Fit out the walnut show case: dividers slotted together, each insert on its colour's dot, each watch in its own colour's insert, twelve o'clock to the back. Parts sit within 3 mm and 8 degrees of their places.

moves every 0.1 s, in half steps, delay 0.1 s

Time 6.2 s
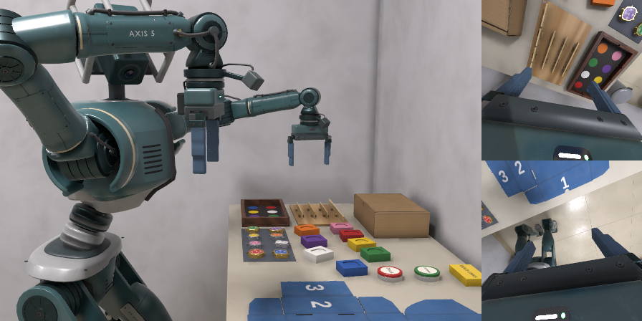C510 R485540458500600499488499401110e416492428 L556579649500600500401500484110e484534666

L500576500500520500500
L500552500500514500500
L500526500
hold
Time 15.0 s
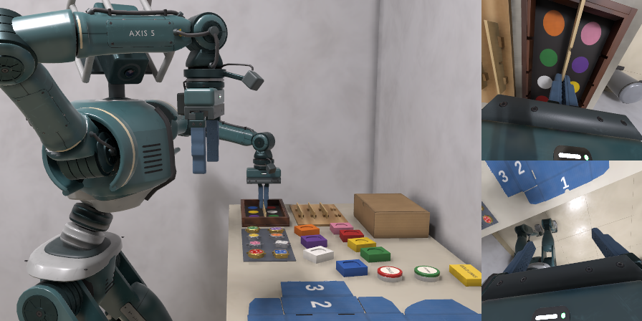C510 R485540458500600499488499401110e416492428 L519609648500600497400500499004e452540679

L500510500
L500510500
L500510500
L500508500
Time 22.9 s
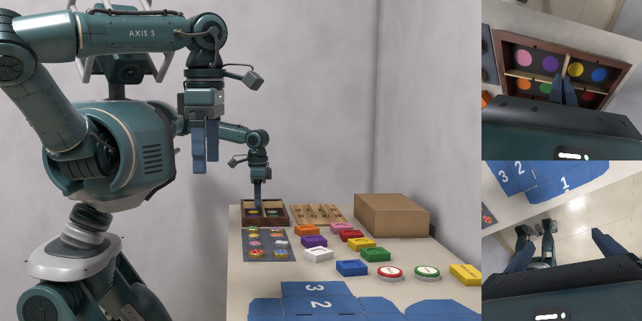C510 R485540457500600499488499401110e416492428 L514606648500600500498500600003e448540680

L501500506
L501502504
L502502500
L502502498
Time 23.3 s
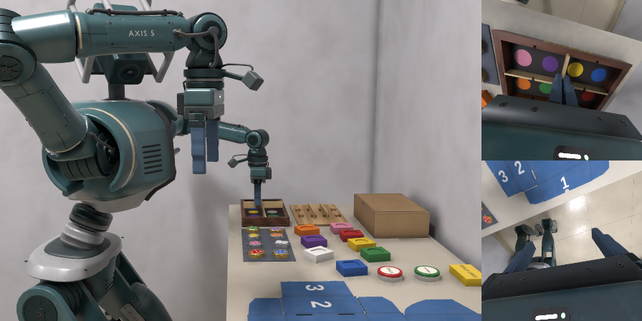C510 R485540457500600499488499401110e416492428 L514606648500600500498500600003e447540680

L501502496
L500502498
L500504500
hold
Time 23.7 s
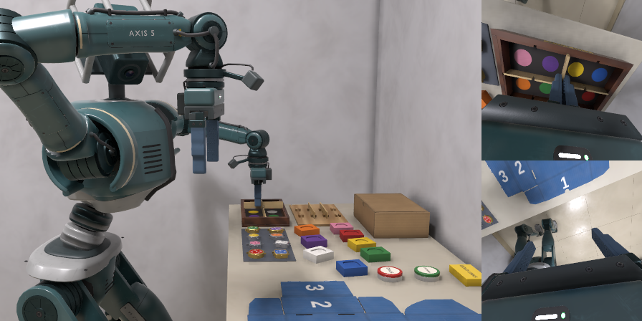C510 R485540458500600499488499401110e416492428 L514607648500600500498500600003e448540680

hold
hold
L500506500
L500512500
L500512500
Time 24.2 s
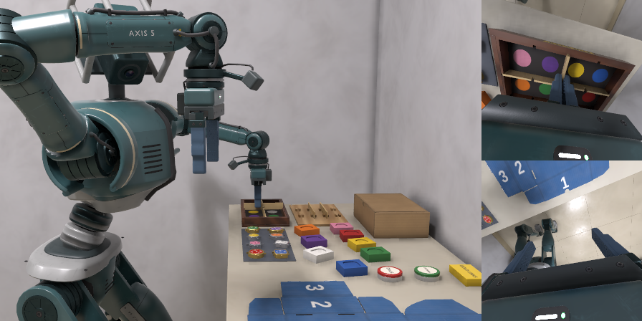C510 R485540458500600499488499401110e416492428 L514608648500600500498500600003e448540680

L500510500
L500510500
L500514500
L500510500
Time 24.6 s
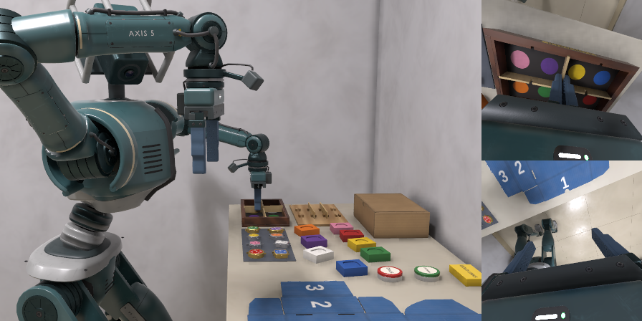C510 R485540458500600499488499401110e416492428 L514611648500600500498500600003e449540680

L500506500
hold
L500502500
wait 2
L500500500500500500511
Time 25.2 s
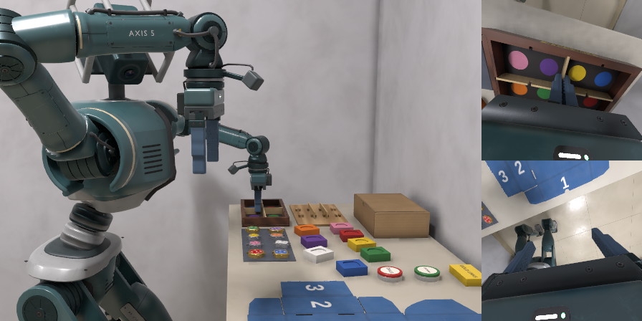C510 R485540457500600499488499401110e416492428 L514611648500600500498500600003e449540680

hold
hold
hold
hold
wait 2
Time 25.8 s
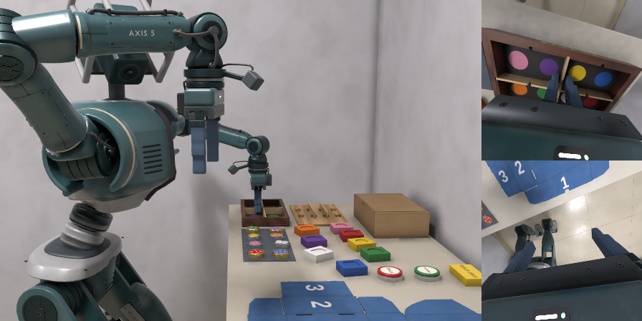C510 R485540458500600499488499401110e416492428 L514611648500600500498500600014e449540680

hold
L502488500500496500503
L504466501500490500500
L521456497500472500500
L554460495500448500500
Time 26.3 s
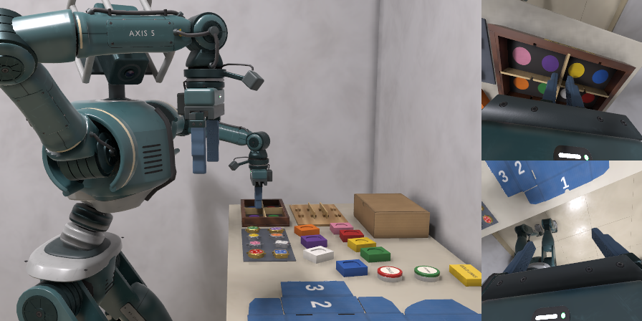C510 R485540458500600499488499401110e416492428 L516605648500600500487500599017e450540680

L580472493500432500500
L592488493500426500500
L595496491500424500500
L597500491500424500500
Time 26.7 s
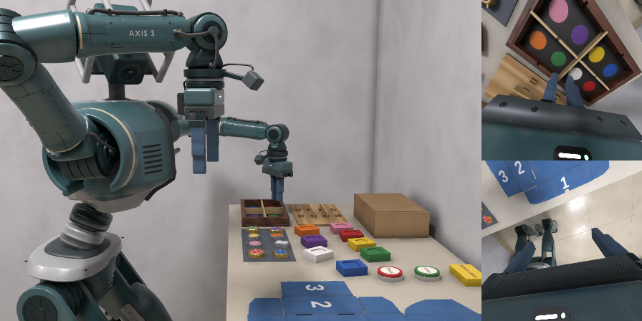C510 R485540458500600499488499401110e416492428 L533602647500600500443500582017e462541677

L596500493502426500500e585500461
L596502493502426500500e582496455
L594500493500426498500
L592500493500428498500
